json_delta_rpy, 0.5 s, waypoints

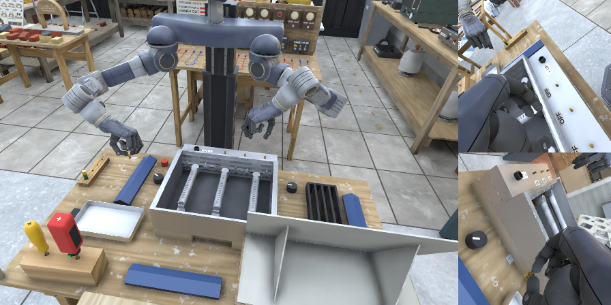R 523 -192 157, 33 18 -93, -29 95 8, 0, tips 18 34 106, 19 55 108, 6 43 71, -10 40 63, -21 39 57. L 400 222 223, 0 0 -100, 0 100 0, 35, tips 15 -22 124, 24 -72 125, 6 -72 125, -10 -40 66, -21 -39 59. Base. Camera 1217 229 761, -79 -10 -61, -15 99 4

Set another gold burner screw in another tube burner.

{"right": {"position": {"x": 71.3, "y": 169.7, "z": 15.8}, "rotation": {"roll": 0.3, "pitch": -0.1, "yaw": -8.9}, "thumb": {"thumb_x": 0.0, "thumb_y": 1.9, "thumb_z": -0.9}, "index": {"index_x": 0.0, "index_y": -1.8, "index_z": -0.9}, "middle": {"middle_x": -0.1, "middle_y": -0.2, "middle_z": 0.5}, "ring": {"ring_x": -0.1, "ring_y": 0.1, "ring_z": -0.3}, "little": {"little_x": -0.5, "little_y": 0.0, "little_z": 0.8}}, "left": {"position": {"x": -0.1, "y": 0.3, "z": -0.1}, "thumb": {"thumb_x": 0.1, "thumb_y": -0.6, "thumb_z": 0.0}, "index": {"index_x": 0.0, "index_y": -0.1, "index_z": 0.0}, "middle": {"middle_x": 0.0, "middle_y": -0.1, "middle_z": 0.0}, "ring": {"ring_x": 0.0, "ring_y": 0.1, "ring_z": 0.0}, "little": {"little_x": 0.3, "little_y": -0.1, "little_z": -0.5}}, "base": {"forward": 0.1, "left": -0.1, "turn_left": 0.0}}
